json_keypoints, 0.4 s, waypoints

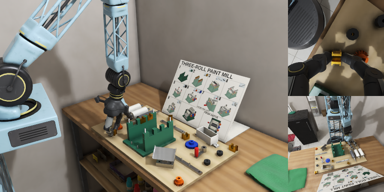R 435 149 40, -13 16 -98, 77 64 0, 18, tips 0 -20 176, 30 125 157, 0 21 178, -30 124 157. Base. Camera 84 -971 720, 39 83 -41, 89 -45 -6
{"arm": {"points": [450.5, 130.4, 157.8, 421.0, 137.1, 40.1, 450.0, 161.4, 40.3], "thumb": [0.0, -20.4, 176.3], "index": [30.3, 124.7, 156.8], "middle": [0.0, 20.7, 178.1], "ring": [-30.3, 124.4, 157.2]}, "base": [0.0, 0.0, 0.000]}

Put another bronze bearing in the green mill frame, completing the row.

{"arm": {"points": [450.9, 130.8, 157.4, 428.3, 143.3, 39.8, 443.7, 156.2, 39.9], "thumb": [0.0, -10.3, 172.5], "index": [30.3, 116.3, 163.6], "middle": [0.0, 5.7, 173.1], "ring": [-30.3, 117.0, 163.6]}}
